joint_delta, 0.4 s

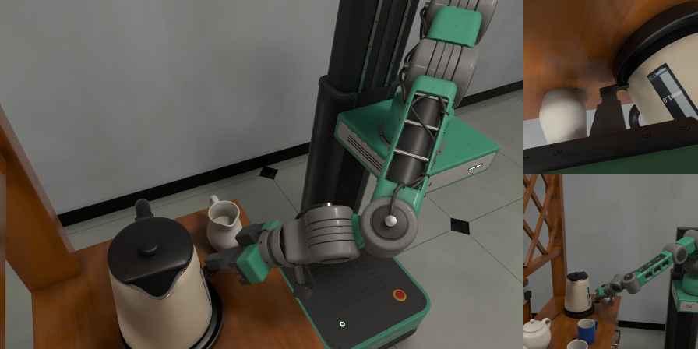R joints 52 15 82 23 62 31 48, 170 -571 58, -54 -53 -65, 59 -79 16, 0. Torso joints 540. Camera 568 -686 663, -65 34 -68, 44 90 3

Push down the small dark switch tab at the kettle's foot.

R500515500497493494512500
